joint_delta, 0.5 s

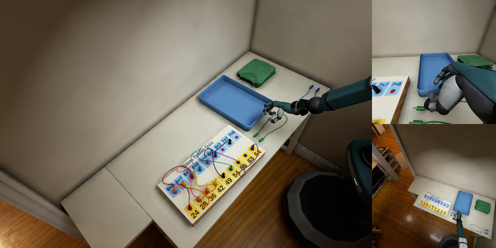R joints 23 5 135 -12 54, 535 -164 127, 57 28 -77, 45 -89 0, 12, tips 17 28 107, 18 66 107, 6 43 75. Torso joints 486. Base. Camera 760 633 1098, 14 -59 -79, -99 -13 -8

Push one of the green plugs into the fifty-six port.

R471579523398502501t500499500i500500500m500501499 B500500500
